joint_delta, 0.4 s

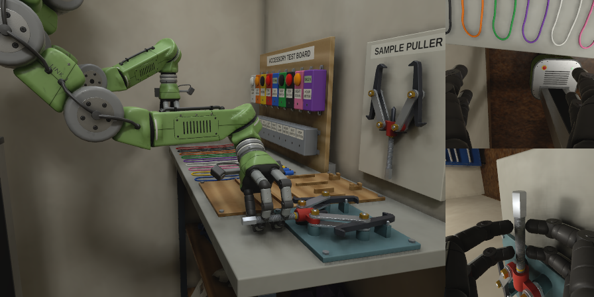R joints -8 -9 39 60 86 124 55, 458 -336 21, -5 -79 -62, 4 61 -79, 13, tips 18 -14 131, 18 14 131, -18 15 131, -18 -14 131. L joints 27 -32 78 69 65 -154 129, 393 355 119, 0 0 -100, 0 -100 0, 126, tips 18 74 147, 18 -74 147, -18 -74 147, -18 74 147. Torso joints 788. Base. Camera 202 -838 259, 30 94 -18, 95 -31 -1

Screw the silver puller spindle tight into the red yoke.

R565465541568637503426487t500510495i500484491m500484491r500515492 L500498501501500500500500 B500500500
